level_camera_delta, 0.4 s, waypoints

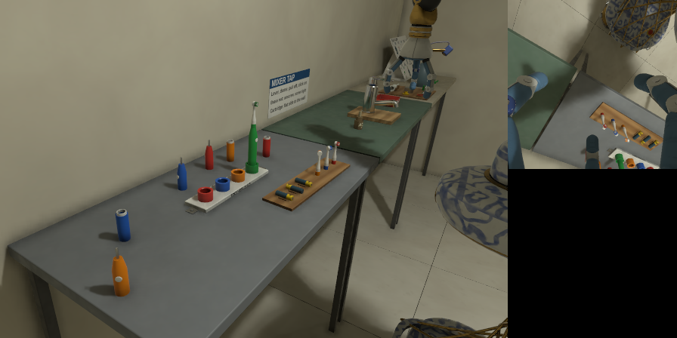R 475 231 1127, 1 100 -1, -52 0 -86, 111, tips 0 -66 147, 54 31 147, -54 31 147. Base. Camera 1274, 1 41 91, 100 -4 0

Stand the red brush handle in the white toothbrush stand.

R445552567501500501470t500512500i484490500m516490500
